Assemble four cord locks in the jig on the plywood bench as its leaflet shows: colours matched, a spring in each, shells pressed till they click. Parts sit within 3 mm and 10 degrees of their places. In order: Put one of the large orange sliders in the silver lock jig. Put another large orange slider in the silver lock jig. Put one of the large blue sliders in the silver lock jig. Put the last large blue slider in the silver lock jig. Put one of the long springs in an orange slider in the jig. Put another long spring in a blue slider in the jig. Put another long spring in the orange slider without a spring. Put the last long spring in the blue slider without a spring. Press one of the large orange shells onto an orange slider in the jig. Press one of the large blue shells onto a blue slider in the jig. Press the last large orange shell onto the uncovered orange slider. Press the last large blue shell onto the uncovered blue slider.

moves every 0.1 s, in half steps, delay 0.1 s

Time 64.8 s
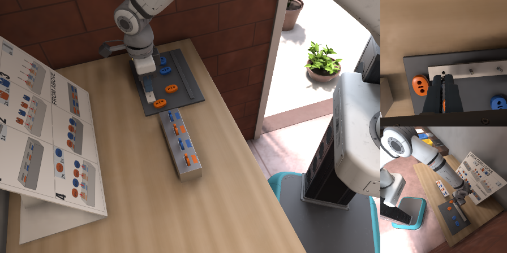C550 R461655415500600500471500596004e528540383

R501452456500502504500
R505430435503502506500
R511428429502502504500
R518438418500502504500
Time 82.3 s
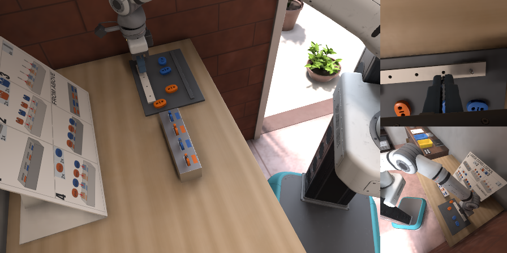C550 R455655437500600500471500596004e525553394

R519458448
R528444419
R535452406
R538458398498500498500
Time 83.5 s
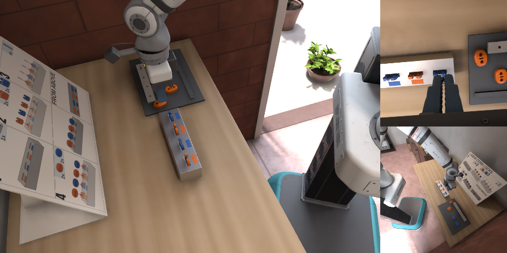C550 R475638386500600500471500596004e541517365

R521542454
R512530477
R505512491
R500500500500500502500
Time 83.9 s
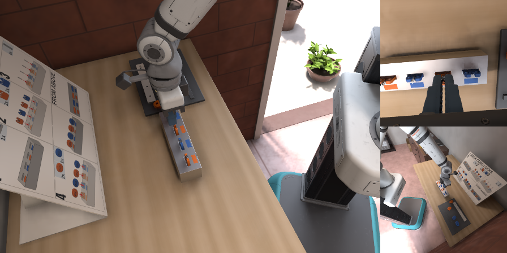C550 R480645375501600500471500596004e540517361

R500500500
hold
hold
R506502501
R512506503
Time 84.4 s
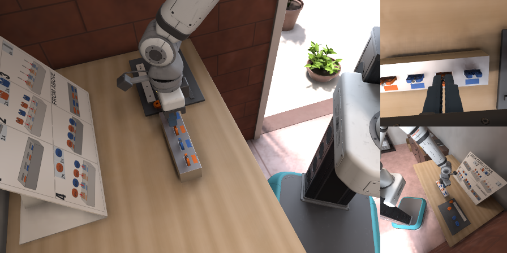C550 R480645375500600500471500596004e540517361

R510508503
R504508502
R500508500
R500508500
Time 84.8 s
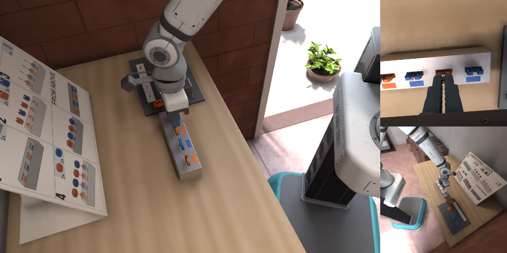C550 R482647375500600500471500596004e540517361

R500508500
R500508500
R500508500
R500508500
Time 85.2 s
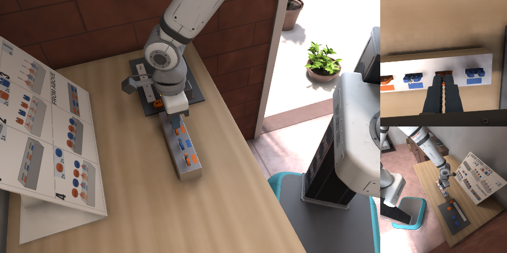C550 R482649375500600500471500596004e539518362

hold
hold
R500500500
hold
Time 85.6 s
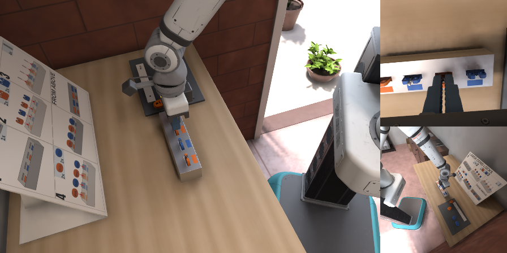C550 R482650375500600500471500596004e539519362

hold
R500500500500498500510
hold
R500500500500500500500
hold
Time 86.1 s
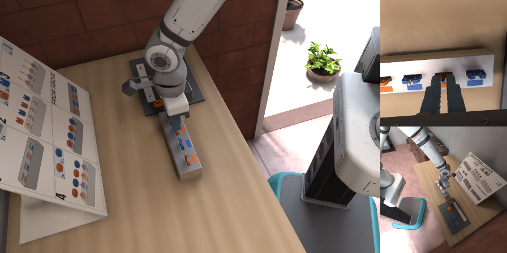C550 R482650375500600500470500595013e539519362

R500494500
R500486500
R500474500
R500462500
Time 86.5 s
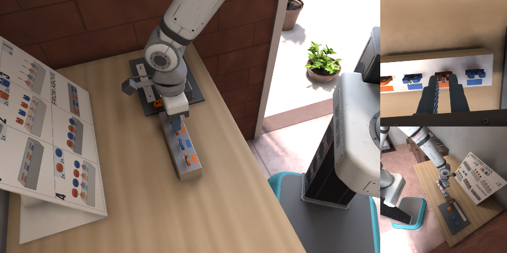C550 R482649375500600500471500596014e539518362

R491454515
R478448544
R465460574500502498500
R455478593
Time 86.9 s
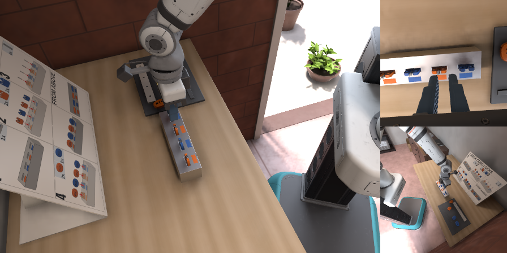C550 R480640379500600500470500596014e543515362

R454500599
R454512603
R456518603500502500500
R456522603
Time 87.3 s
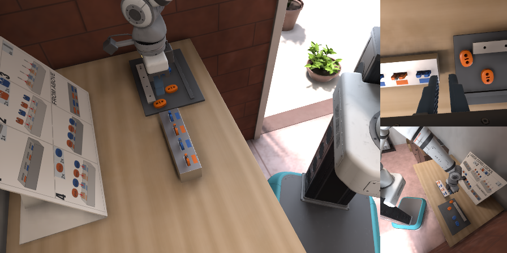C550 R471638398501600500471501596014e538522372

R456526601
R458526601
R460528603
R460530603
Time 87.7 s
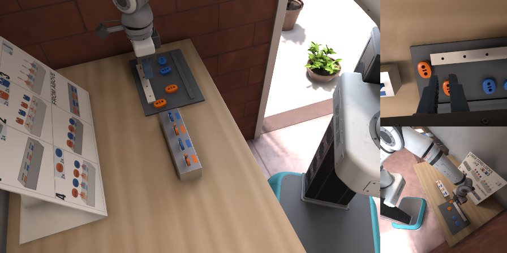C550 R462643419501600499472501596014e531535383

R464534598502498502500
R467538588
R475542573
R480546556500498502500
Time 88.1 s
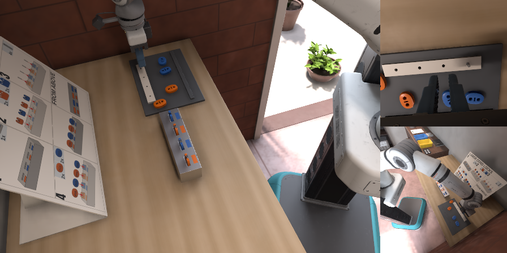C550 R455650439501600500471501596014e526552394

R486536536
R494518517
R498504504
hold
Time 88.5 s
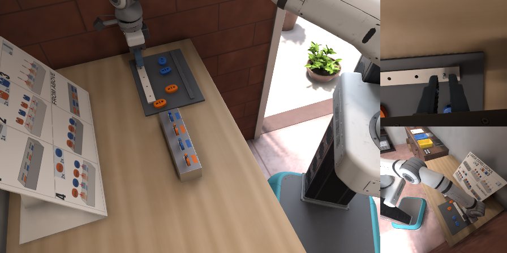C550 R452657447500600499470501596014e524565399

hold
R500506500
R500514500
R500518500
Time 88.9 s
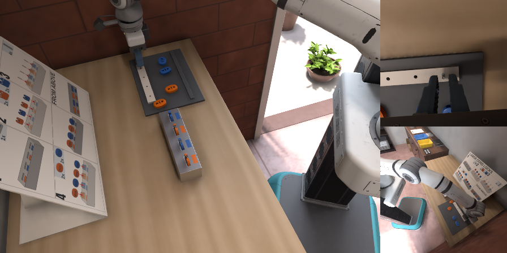C550 R452657447500600500470500596014e524565399

R500514500
R500508500
R500506500
hold
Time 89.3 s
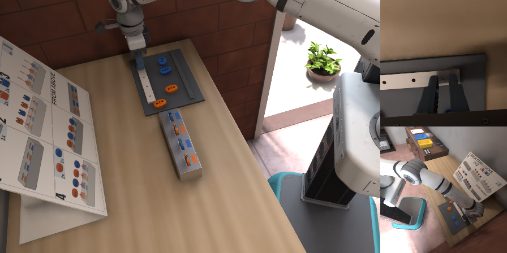C550 R452660447500600500470500596014e524567399

hold
R500498500502500500486
hold
hold
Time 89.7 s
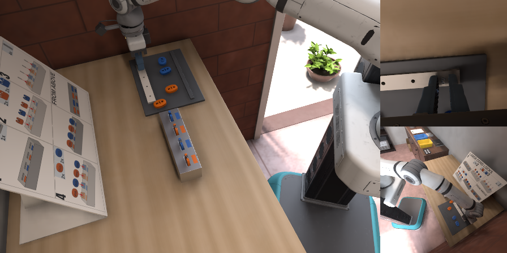C550 R452660447500600500470500596012e524567399

hold
hold
R500494498
R500488498
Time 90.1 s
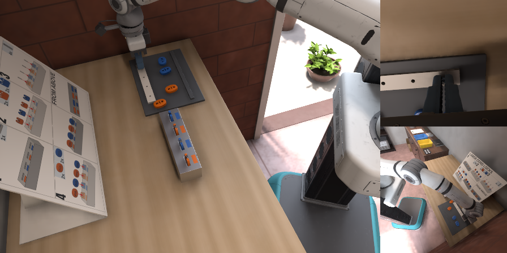C550 R452660447500600501470500596004e524567399

R500474500
R500468500
R500476500
hold
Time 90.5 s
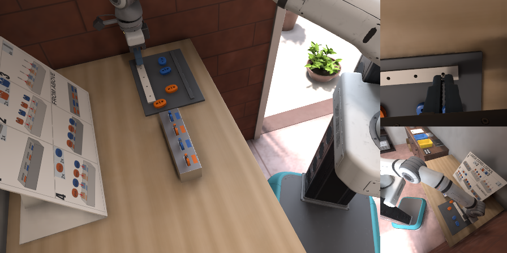C550 R452655447500600501470499596004e524563399

R500500500
hold
hold
R510478477
R519456450
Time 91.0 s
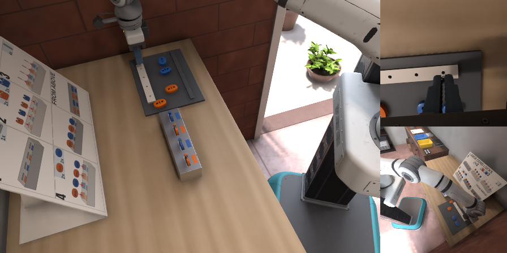C550 R452655447500600501471500596004e524564399

R528442421
R533452406498502498500
R538460400
R542462395
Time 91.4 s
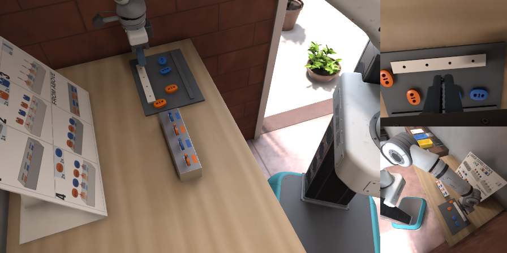C550 R458645431500600500471500596004e528545391

R544464395
R544468395
R544476395
R544484395500498500500
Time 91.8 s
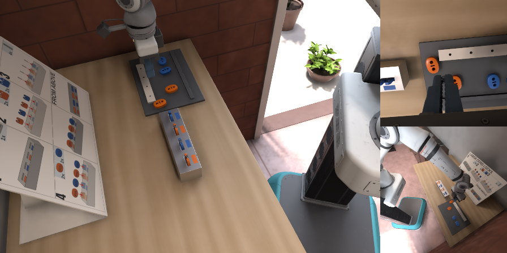C550 R466638410500600500471500596004e535529379

R540506403
R537528414
R529544433
R521542452
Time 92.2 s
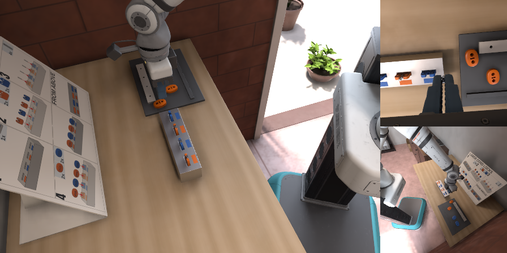C550 R475641391500600501470499596004e540520369

R511526475
R505510489
hold
R500500500
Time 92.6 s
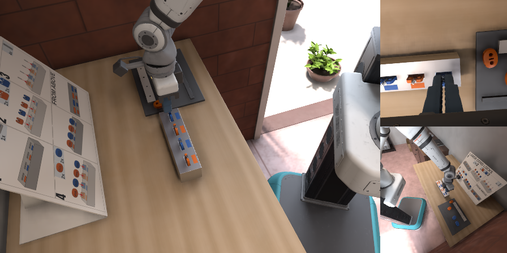C550 R477645386500600500470500596004e538520367

hold
R502502502
R508506503
R510508503
R506508503
R502506502
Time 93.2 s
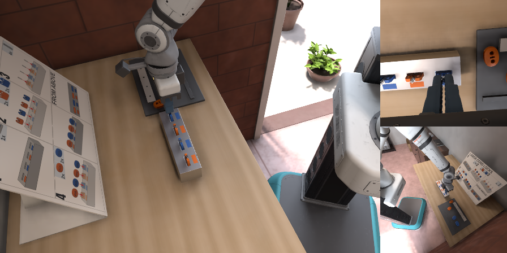C550 R478646387500600500470500595004e539520367

R500508500
R500508500
R500508500
R500508500
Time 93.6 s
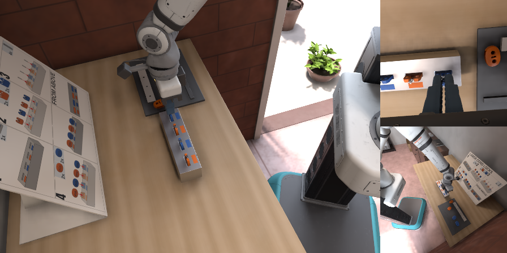C550 R478648387500600500470500596004e538521367

R500508500
R500506500
R500504500
hold
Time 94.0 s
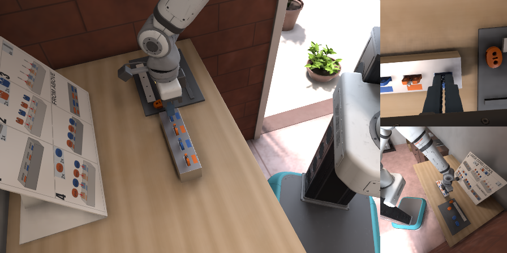C550 R478650387500600500470500595004e537522368

hold
R500500500500500500510
hold
hold
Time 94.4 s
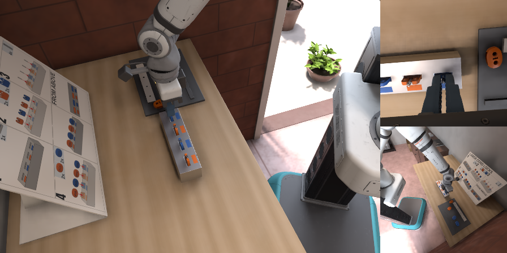C550 R478650387500600500470500595010e537522368

hold
R500498500
R500490500
R500480500
R500468498
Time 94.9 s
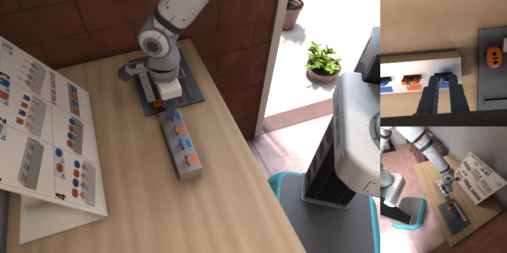C550 R478649387500600500470500595014e537521368

R498458504500506500500
R497452526500536502500
R494452555502568504532
R494472579502588504500
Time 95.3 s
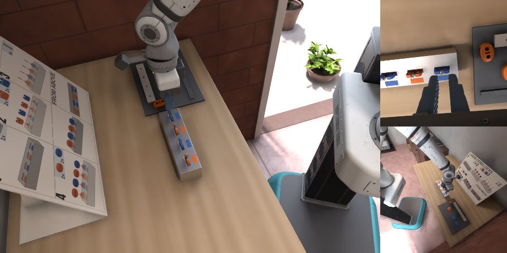C550 R478641389499600501479499598014e541518367

R493498591502594504500
R497532591503594506500
R499556585505594506500
R501570572503588506500
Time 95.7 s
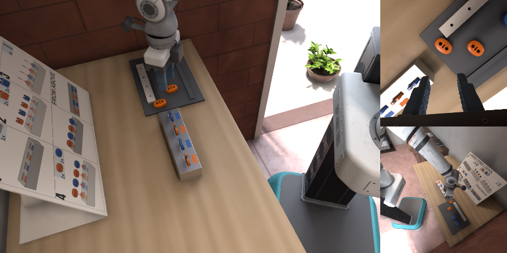C550 R477640406497600503541498591042e542520375

R502572562503580506500
R503564552503568506500
R502552540503556506500
R502530524502532504500
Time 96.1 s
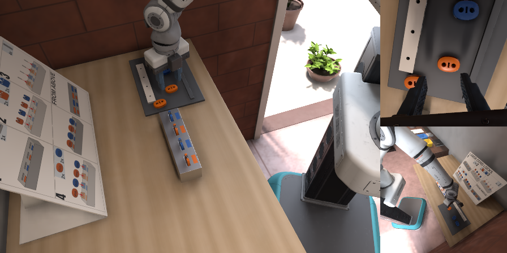C550 R477654419497600507584499555046e536529383

R501512508502512502500
hold
R500500498500500500500
hold
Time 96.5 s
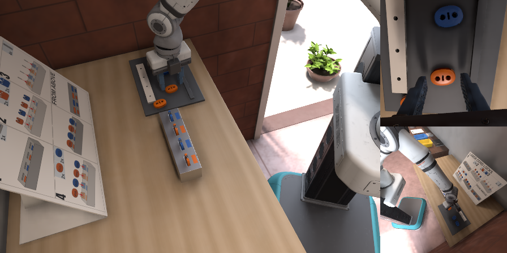C550 R477658422496600509591500542046e535532385

R500506500
R500518498
R500524498
R500520498
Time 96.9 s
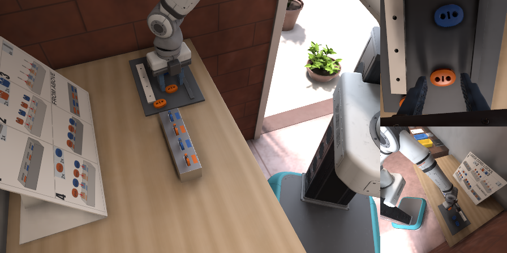C550 R477659422496600508591500542046e534533386

R500512498
R500508498
R500504500
hold
